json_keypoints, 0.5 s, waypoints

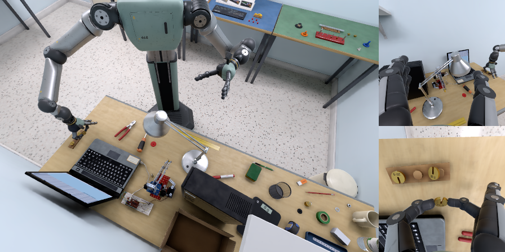R 437 -527 43, 1 1 -100, -90 44 -1, 22, tips 0 -22 129, 23 92 138, 0 17 130, -23 92 138. L 483 245 494, 67 -73 -7, -74 -66 -13, 126, tips 0 76 145, 23 -74 147, 0 -74 147, -23 -74 147. Base. Camera 997 87 1073, -48 7 -88, 9 100 3
{"right": {"points": [435.9, -527.5, 163.5, 456.0, -536.0, 43.7, 418.6, -517.6, 43.3], "thumb": [0.0, -22.2, 129.0], "index": [23.0, 91.9, 138.0], "middle": [0.0, 17.2, 130.5], "ring": [-23.0, 92.3, 137.8]}, "left": {"points": [402.0, 333.3, 502.8, 429.1, 196.7, 484.4, 536.7, 293.6, 504.0], "thumb": [0.0, 75.8, 144.9], "index": [23.0, -74.1, 146.5], "middle": [0.0, -74.1, 146.5], "ring": [-23.0, -74.1, 146.5]}, "base": [0.0, 0.0, 0.000]}

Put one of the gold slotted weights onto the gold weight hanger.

{"right": {"points": [352.2, -359.8, 202.5, 381.2, -353.7, 85.5, 360.9, -336.4, 84.3], "thumb": [0.0, -19.8, 127.8], "index": [23.0, 92.1, 137.9], "middle": [0.0, 12.9, 128.1], "ring": [-23.0, 92.4, 137.8]}, "left": {"points": [401.4, 333.8, 502.7, 428.6, 197.2, 484.3, 536.2, 294.1, 504.1]}, "base": [0.0, -0.1, 0.000]}
